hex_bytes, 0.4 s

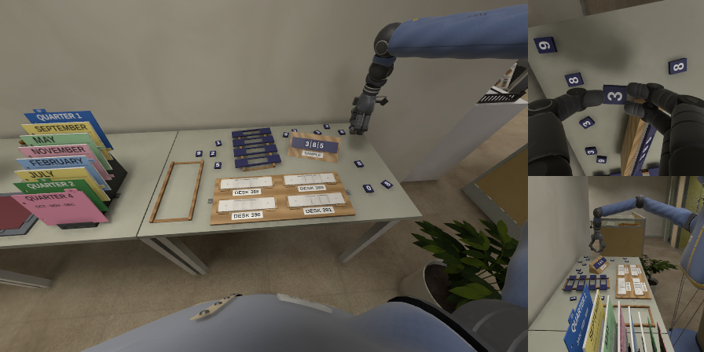R 430 508 723, 0 100 0, -15 0 -99, 29, tips 0 -28 159, 15 23 161, -15 23 160. Base. Head 1 50. Camera 606, 0 76 64, 100 0 0

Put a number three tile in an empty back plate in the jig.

458A956CB80080D794E7F800800800800800800800800800800800800800800
